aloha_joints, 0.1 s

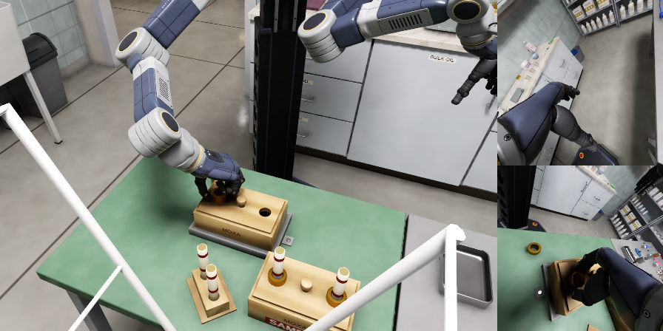R joints 44 61 -69 53 90 -96 -102, 506 -261 92, 0 0 -100, -30 95 0, 30, tips 15 22 124, 24 66 125, 7 67 125, -10 40 66, -21 39 59. L joints -44 66 65 98 -96 -93 51, 448 316 255, 4 -2 -100, 20 -98 3, 96, tips 15 12 123, 21 -106 124, 4 -106 125, -13 -107 122, -28 -104 102. Torso joints 657. Base. Camera 1086 -282 682, -74 11 -66, 14 99 1
[-0.760, 1.158, 1.137, 1.704, -1.671, -1.631, 0.894, 1.00, 0.015, 0.012, 0.123, 0.021, -0.106, 0.124, 0.004, -0.106, 0.125, -0.013, -0.107, 0.122, -0.028, -0.104, 0.102, 0.766, 1.059, -1.208, 0.924, 1.579, -1.669, -1.784, 0.32, 0.015, 0.022, 0.124, 0.024, 0.066, 0.125, 0.007, 0.067, 0.125, -0.010, 0.040, 0.066, -0.021, 0.039, 0.059, 0.657, 0.000, 0.000, 0.000]

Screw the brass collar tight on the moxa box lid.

[-0.760, 1.159, 1.136, 1.705, -1.672, -1.632, 0.893, 1.00, 0.015, 0.012, 0.123, 0.021, -0.106, 0.124, 0.004, -0.106, 0.125, -0.013, -0.107, 0.122, -0.028, -0.104, 0.102, 0.938, 0.960, -1.212, 1.154, 1.505, -1.474, -1.401, 0.13, 0.016, 0.034, 0.122, 0.023, 0.061, 0.124, 0.006, 0.060, 0.123, -0.010, 0.040, 0.063, -0.021, 0.039, 0.056, 0.656, 0.000, 0.000, 0.000]
